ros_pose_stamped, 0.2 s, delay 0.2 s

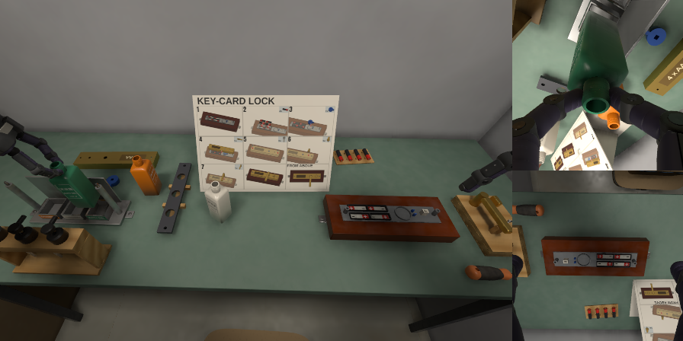R 309 -355 375, 0 0 -100, 0 100 0, 126, tips 0 -74 146, 0 74 147. L 439 487 226, 15 -26 -95, 86 52 0, 16, tips 0 15 145, 0 -17 146. Base. Head 3 49. Camera 94 5 634, 66 3 -75, 5 -100 0
right_pose: {position: {x: 0.3092, y: -0.3555, z: 0.3749}, orientation: {x: -0.001, y: -1.000, z: 0.000, w: 0.000}}
right_gripper: {position: 0.1261}
right_thumb: {thumb_x: 0.0000, thumb_y: -0.0744, thumb_z: 0.1461}
right_index: {index_x: 0.0000, index_y: 0.0736, index_z: 0.1467}
left_pose: {position: {x: 0.4390, y: 0.4869, z: 0.2255}, orientation: {x: 0.486, y: 0.861, z: -0.076, w: 0.130}}
left_gripper: {position: 0.0159}
left_thumb: {thumb_x: 0.0000, thumb_y: 0.0153, thumb_z: 0.1452}
left_index: {index_x: 0.0000, index_y: -0.0172, index_z: 0.1459}
base: {forward: 0.0000, left: 0.0000, turn_left: 0.000}
head: {pan: 0.050, tilt: 0.852}

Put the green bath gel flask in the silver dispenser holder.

right_pose: {position: {x: 0.3093, y: -0.3558, z: 0.3746}, orientation: {x: -0.001, y: -1.000, z: 0.000, w: 0.001}}
left_pose: {position: {x: 0.4399, y: 0.4862, z: 0.2106}, orientation: {x: 0.486, y: 0.861, z: -0.073, w: 0.131}}
left_gripper: {position: 0.0010}
left_thumb: {thumb_x: 0.0000, thumb_y: -0.0034, thumb_z: 0.1359}
left_index: {index_x: 0.0000, index_y: 0.0121, index_z: 0.1305}
base: {forward: 0.0000, left: -0.0002, turn_left: 0.000}
